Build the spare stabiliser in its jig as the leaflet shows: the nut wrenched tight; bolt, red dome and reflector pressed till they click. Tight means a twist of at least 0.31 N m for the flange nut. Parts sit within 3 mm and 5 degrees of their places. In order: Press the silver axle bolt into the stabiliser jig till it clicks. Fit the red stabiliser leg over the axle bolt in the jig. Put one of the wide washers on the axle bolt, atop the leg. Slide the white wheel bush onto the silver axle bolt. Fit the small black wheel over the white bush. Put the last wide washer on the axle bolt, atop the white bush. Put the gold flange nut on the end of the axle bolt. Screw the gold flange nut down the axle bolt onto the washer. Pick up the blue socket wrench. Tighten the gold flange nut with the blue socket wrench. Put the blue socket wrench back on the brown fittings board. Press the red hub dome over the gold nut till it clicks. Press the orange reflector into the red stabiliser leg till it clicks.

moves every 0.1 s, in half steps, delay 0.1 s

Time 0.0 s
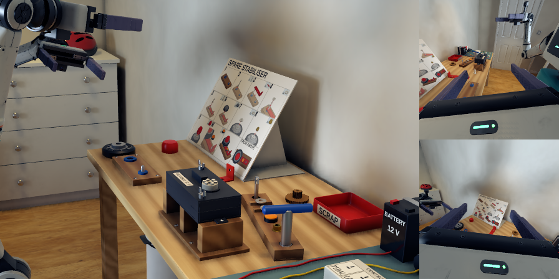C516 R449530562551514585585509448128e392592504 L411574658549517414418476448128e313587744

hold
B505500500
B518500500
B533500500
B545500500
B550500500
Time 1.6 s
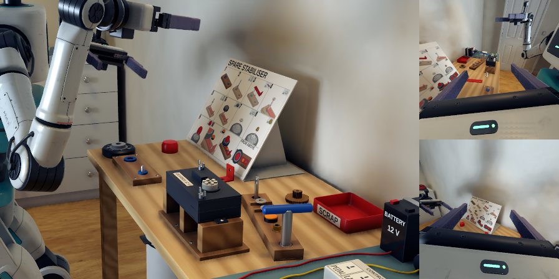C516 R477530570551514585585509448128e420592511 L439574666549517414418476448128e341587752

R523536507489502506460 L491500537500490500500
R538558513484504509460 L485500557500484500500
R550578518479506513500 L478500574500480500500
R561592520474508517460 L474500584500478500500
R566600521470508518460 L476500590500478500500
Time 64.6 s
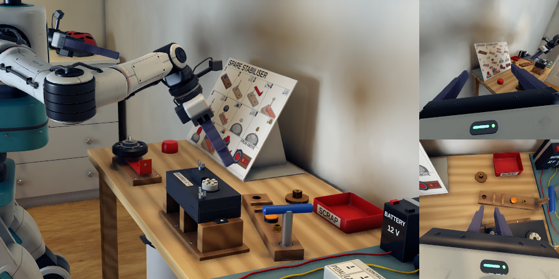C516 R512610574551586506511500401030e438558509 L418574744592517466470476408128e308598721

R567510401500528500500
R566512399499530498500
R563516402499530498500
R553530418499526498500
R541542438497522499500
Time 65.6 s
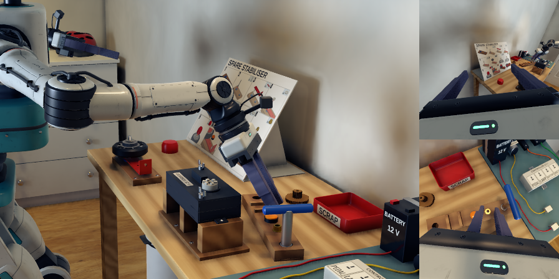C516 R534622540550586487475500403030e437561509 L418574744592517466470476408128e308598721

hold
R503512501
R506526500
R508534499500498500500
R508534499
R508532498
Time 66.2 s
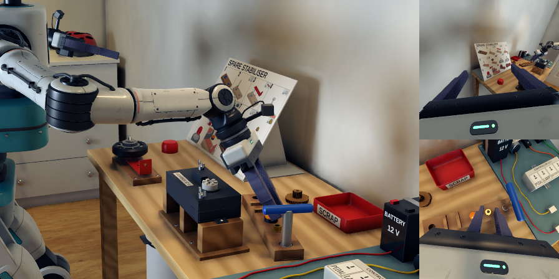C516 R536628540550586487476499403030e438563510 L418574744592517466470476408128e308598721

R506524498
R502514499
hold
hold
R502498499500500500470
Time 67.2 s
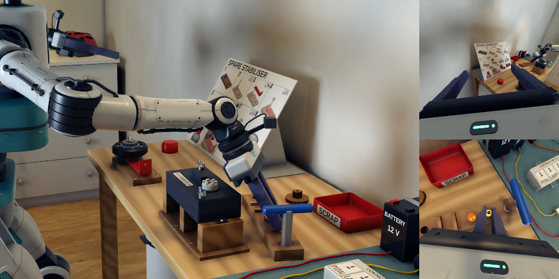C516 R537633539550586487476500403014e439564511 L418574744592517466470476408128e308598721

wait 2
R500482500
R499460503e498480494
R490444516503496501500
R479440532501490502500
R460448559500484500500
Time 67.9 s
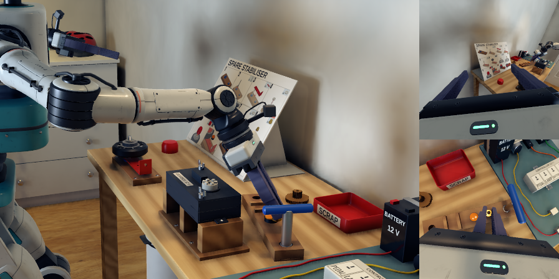C516 R535623542550586489478500402014e438560509 L418574744592517466470476408128e308598721

R445460585500476500500
R437470598500472500500
R433476606501468502500
R432482608501466502500
R432484608501466502500
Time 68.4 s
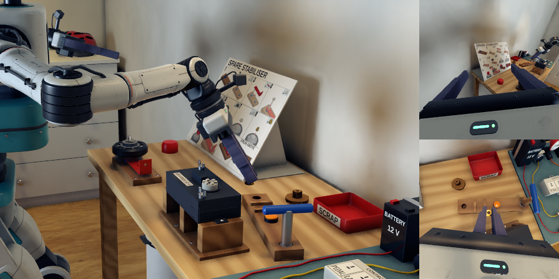C516 R519614567551586501503500400014e437559508 L418574744592517466470476408128e308598721

R432484608500464500500e521496519
R430484609500464500500
R430486609501464502500
R429488607501462502500
R427488605501458502500
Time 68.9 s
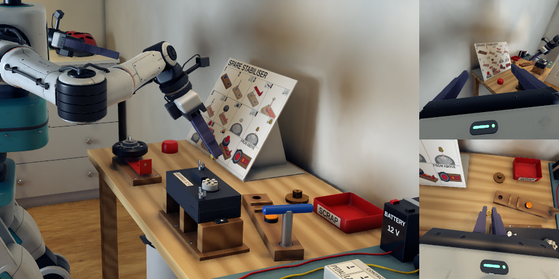C516 R502610594548586516533499406014e443559514 L418574744592517466470476408128e308598721

R422488603503458501500
R418490598502460499500e534504546
R413492595500464500500e539500550
R409494590501468502500
R406496587501470502500
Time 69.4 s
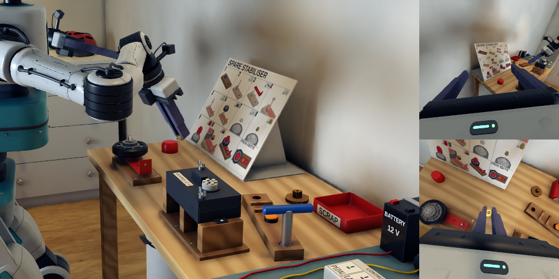C516 R480607623539586534566499425014e453561526 L418574744592517466470476408128e308598721

R405498585500470500500
R407500584500472500500
R418508577501476502500
R432520562501480502500
R459532536502486499500
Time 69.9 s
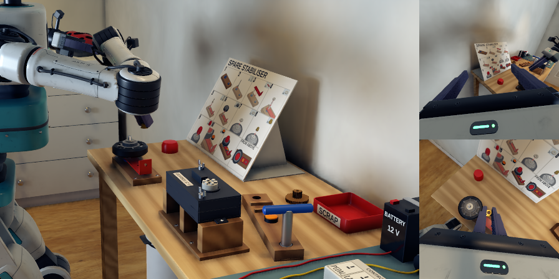C516 R453607648527586543585500447014e464565553 L418574744592517466470476408128e308598721

R485534513502494499500e497518505
R497520503e498508494
Re499500498
R500502500
hold
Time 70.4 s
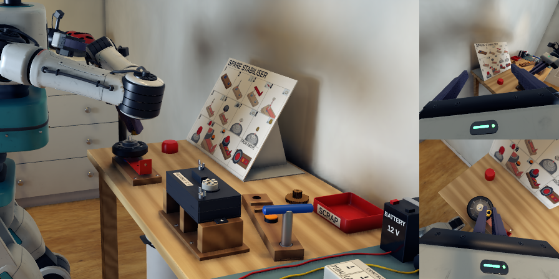C516 R450613652525586545587500450014e464567554 L418574744592517466470476408128e308598721

hold
R494500513
R485502526
R481506531
R481506531
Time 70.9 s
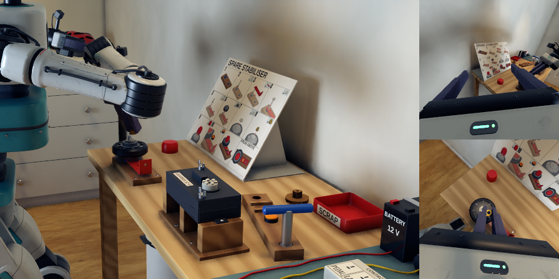C516 R448613655525586544587500450014e464567558 L418574744592517466470476408128e308598721

R488510521
R494516508
R499518503
R498516501
R500514500
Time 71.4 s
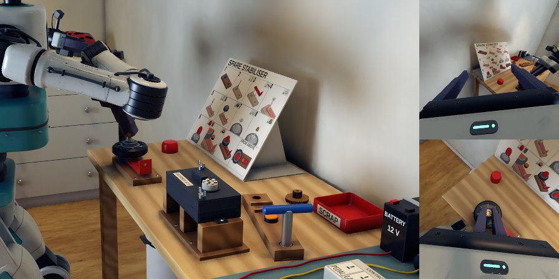C516 R445617659525586544587500450014e464570564 L418574744592517466470476408128e308598721

hold
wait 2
R501502497498500501513
hold
hold
R500500500
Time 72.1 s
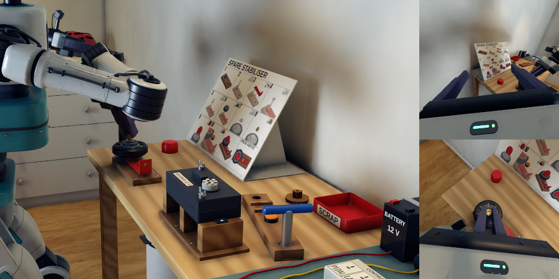C516 R445618659525586544587500450022e464571564 L418574744592517466470476408128e308598721

hold
hold
hold
hold
R500488500
R500478500497494499500
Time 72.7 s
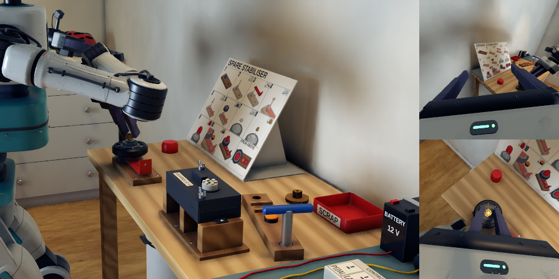C516 R445618659525586544587500450027e464571564 L418574744592517466470476408128e308598721

R500486500482466491500
R499498498465436482500
R497502497458420480500
R497502497459416484500
R499502496463414489500
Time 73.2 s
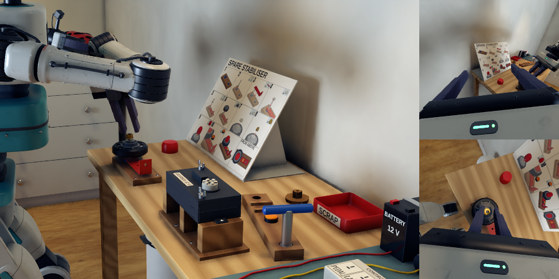C516 R445615659518593531598481500027e467558572 L418574744592517466470476408128e308598721

R499502496466412492500
R497502497467410496500
R497502497468410500500
R499502498472410503500
R499502498475410506500
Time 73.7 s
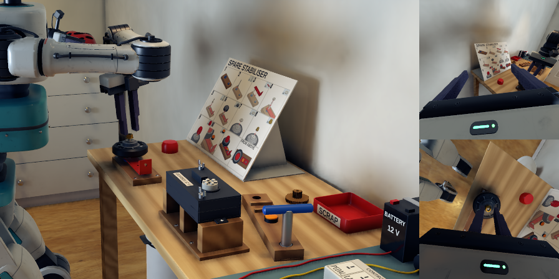C516 R445616658504600508562491578027e466551582 L418574744592517466470476408128e308598721

R499502498484408503500
R499500498496408501500
R499500498500410500500
R500500500502410499500
R501500502500408500500
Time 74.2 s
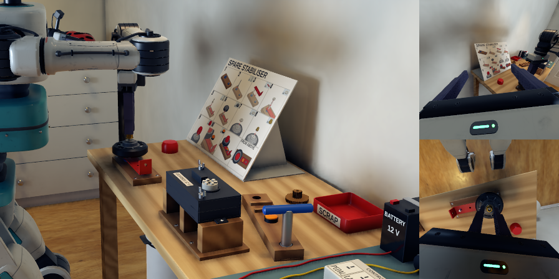C516 R444616657500600500480500598027e465551585 L418574744592517466470476408128e308598721

R502500499500408500500
R500500500500410500500
R500500500500416500500
R500500500500448500500
hold
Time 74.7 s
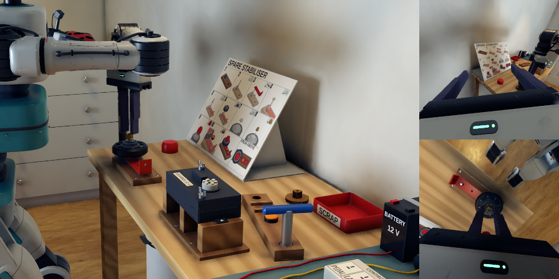C516 R444616657500600500417500556027e465551585 L418574744592517466470476408128e308598721

R500500500500498500500
hold
R500502500
R500510500500500500500
R500518500
R500514500
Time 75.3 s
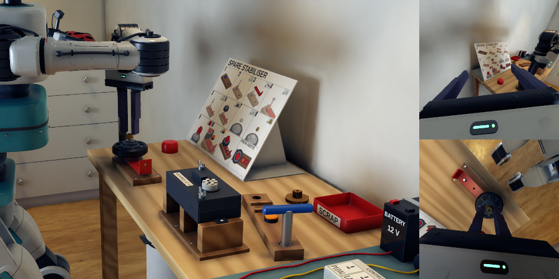C516 R444617657500600500413500550027e465551585 L418574744592517466470476408128e308598721

hold
hold
R500500500500498500485
hold
hold
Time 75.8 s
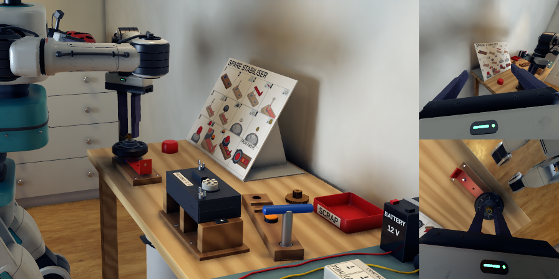C516 R444619657500600500413500549027e465552585 L418574744592517466470476408128e308598721

hold
hold
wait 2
R500500500500502500497
hold
hold
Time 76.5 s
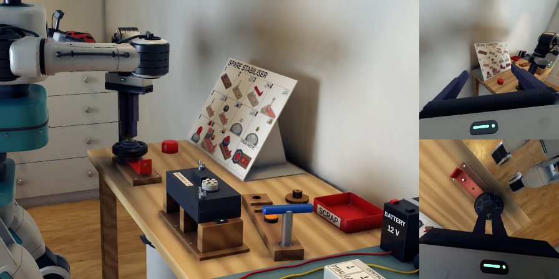C516 R444619657500600500413500549014e465552585 L418574744592517466470476408128e308598721

R500502500500544500500
R500504500500590500500
R500504500500606500500
R502504499500606500500
R502504499500606500500
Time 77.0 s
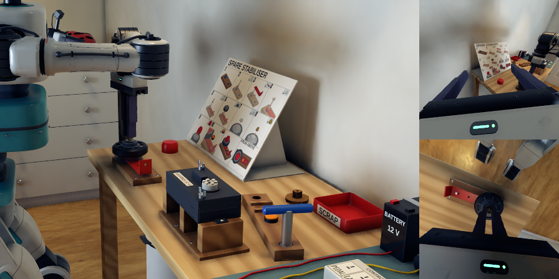C516 R444619657500600500460500592014e465553585 L418574744592517466470476408128e308598721

R502504499500608500500
R502504499500608500500
R502504499499608498500
R501504497497606499500
R501504497500606500500
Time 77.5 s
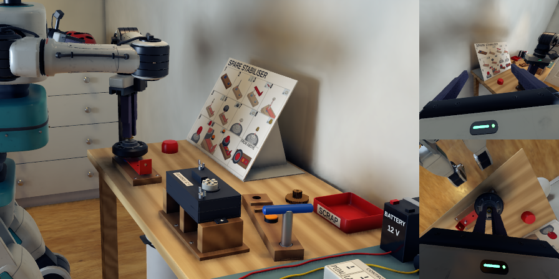C516 R444619658500600500549500587014e465553585 L418574744592517466470476408128e308598721

R501504497500608500500
R501504497500608500500
R501504497498606501500
R501504497498606501500
R499504498500608500500
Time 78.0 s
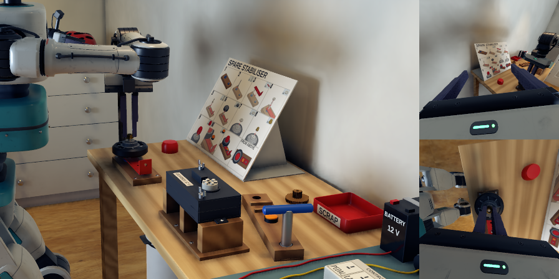C516 R444619658500600500600500505014e465554585 L418574744592517466470476408128e308598721

R499504498500608500500
R499504498498606501500
R499504498498606501500
R499504498500608500500
R499504498500608500500
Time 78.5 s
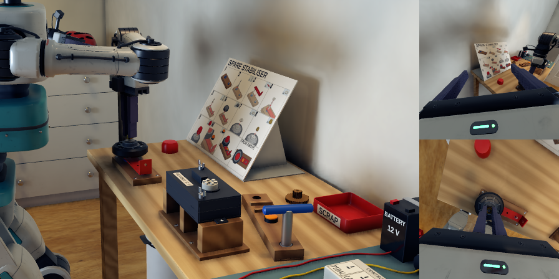C516 R445619658500600500547500412014e465555585 L418574744592517466470476408128e308598721

R499502498498606501500
R499502498498606501500
R499500498500606500500
R499500498500600500507
R500500500500562500500
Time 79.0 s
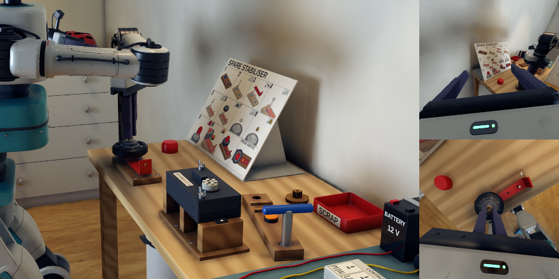C516 R445619657500600500450501413014e465557585 L418574744592517466470476408128e308598721

hold
hold
R498500501500492500500
R498500501500452500500
R500500500500408500500
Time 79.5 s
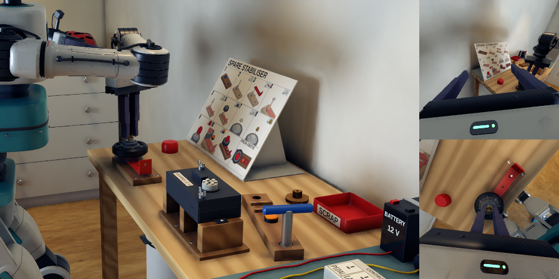C516 R444619657500600500441500419021e465557585 L418574744592517466470476408128e308598721

R500500500500390500500
R502500499500388500500
R500500500500386500500
R500500500500386500500
R500500500500386500500
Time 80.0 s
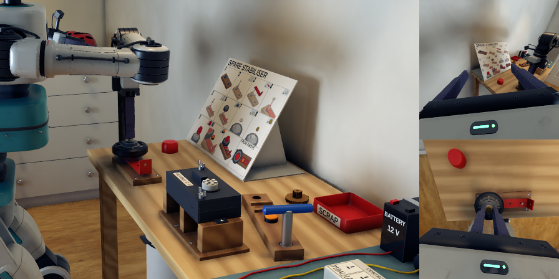C516 R444619657500600500531500405021e465555585 L418574744592517466470476408128e308598721

R500500500500386500500
R500500500500386500500
R500500500500386500500
R500500500500386500500
R500500500500386500500
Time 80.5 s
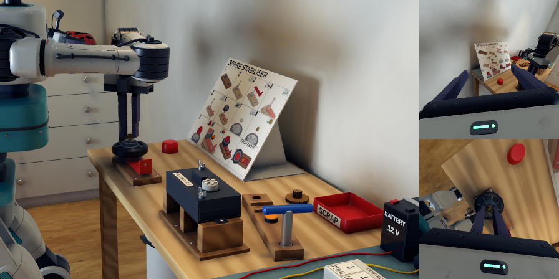C516 R444619657500600500600500495021e465554585 L418574744592517466470476408128e308598721

R500500500500386500500
R500500500500388500500
R500500500500388500500
R500500500500386500500
R500500500500386500500
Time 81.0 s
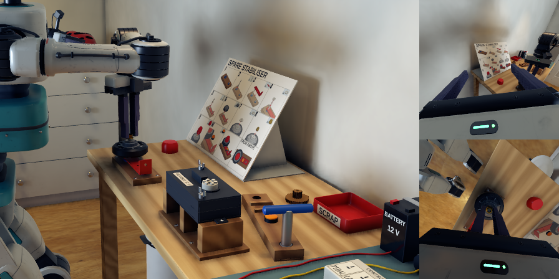C516 R444619657500600500560500580021e465553585 L418574744592517466470476408128e308598721

R500500500500386500500
R500500500500386500500
R500500500498386501500
R500500500498386501500
R500500500500386500500
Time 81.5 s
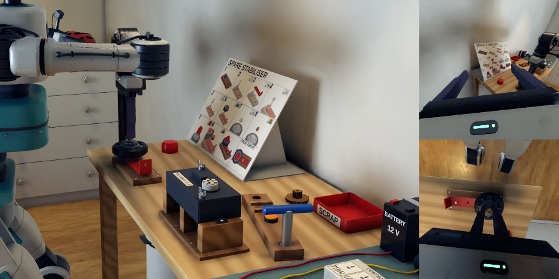C516 R444619657500600500447500585021e465552585 L418574744592517466470476408128e308598721

R500500500500386500500
R500500500500396500490
R500500500500436500500
R500500500500478500500
hold
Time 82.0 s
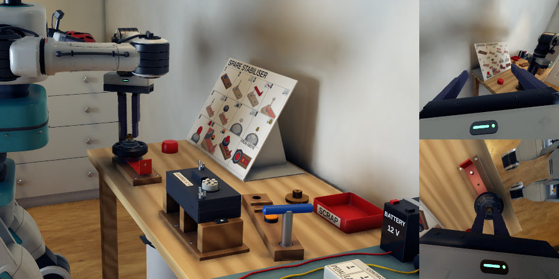C516 R444619657500600500402500519021e465552585 L418574744592517466470476408128e308598721

R500500500500500500500
hold
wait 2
R500500500500548500500
R500500500500598500500
R500500500500612500500
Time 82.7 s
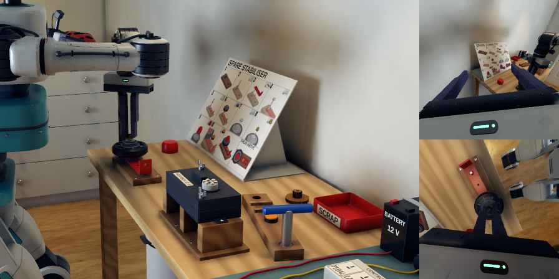C516 R444619657500600500405500532014e465552585 L418574744592517466470476408128e308598721

R500500500500612500500
R500500500500614500500
R502500499500614500500
R502500499500614500500
R502500499500614500500
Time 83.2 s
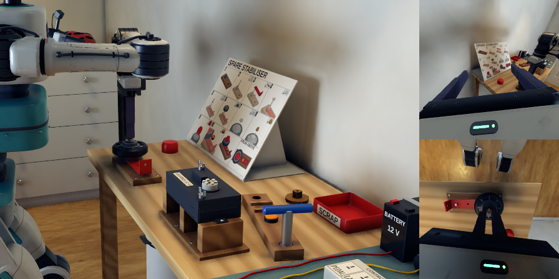C516 R444619658500600500495500600014e465553585 L418574744592517466470476408128e308598721

R502500499499614498500
R502500499499614498500
R501500497500614500500
R501500497500614500500
R501500497498614501500
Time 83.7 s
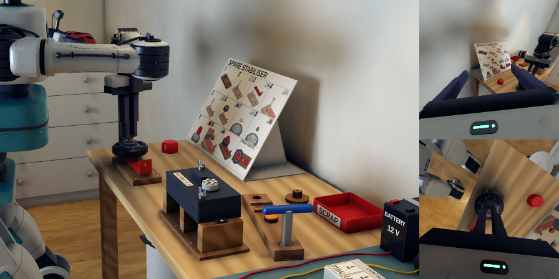C516 R444619658500600500580500560014e465553585 L418574744592517466470476408128e308598721

R501500497498614501500
R499500498499614498500
R499500498499614498500
R499500498498614501500
R499500498498614501500
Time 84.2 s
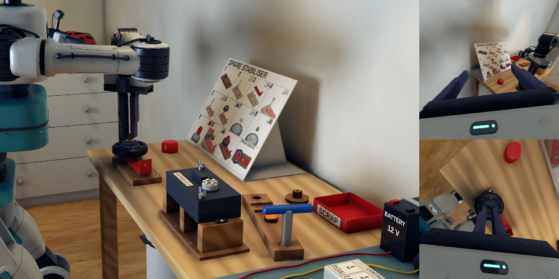C516 R444619658500600501590500456014e465554585 L418574744592517466470476408128e308598721

R499500498500612500500
R499500498500612500500
R499500498498614501500
R499500498498614501500
R499500498500614500500e499510503
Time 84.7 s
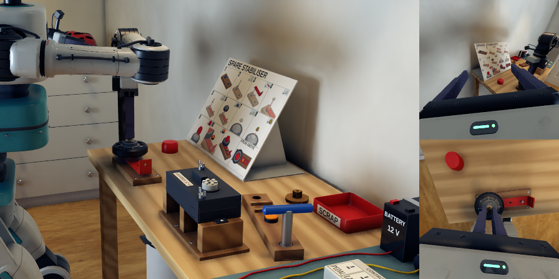C516 R445619658500600500503500400014e465555585 L418574744592517466470476408128e308598721

R499500498500606500507
R500500500500566500500
hold
hold
R498500501500492500500
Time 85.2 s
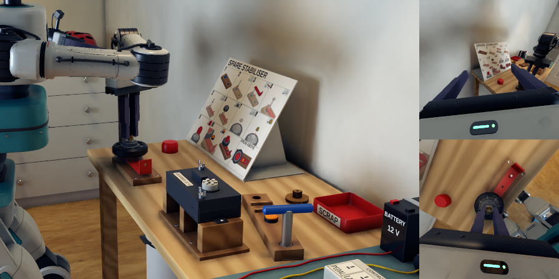C516 R445619657500600500435500424021e465557585 L418574744592517466470476408128e308598721

R498500501500452500500
R500500500500408500500
R500500500500390500500
R500500500500386500500
R500500500500386500500
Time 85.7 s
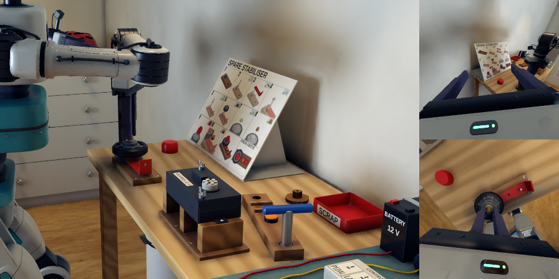C516 R444619657500600500499500400021e465556585 L418574744592517466470476408128e308598721

R502500499500386500500
R500500500500386500500
R500500500500388500500
R500500500500386500500
R500500500500386500500
